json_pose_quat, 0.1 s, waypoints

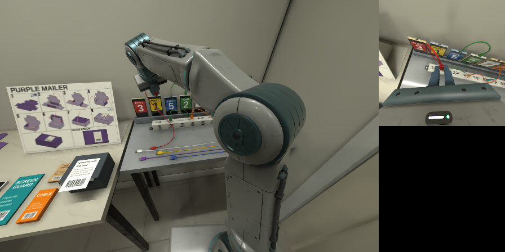R 560 283 235, 61 7 -79, 38 -90 21, 11. Head -2 38. Camera 10 147 464, 79 -3 -61, -3 -100 0
{"arm": {"position": [0.560, 0.283, 0.235], "rotation": [0.037, 0.920, 0.221, 0.323], "gripper": 0.011}, "head": [-0.033, 0.661]}

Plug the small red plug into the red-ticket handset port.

{"arm": {"position": [0.572, 0.369, 0.241], "rotation": [0.001, 0.913, 0.131, 0.387], "gripper": 0.000}, "head": [-0.037, 0.652]}
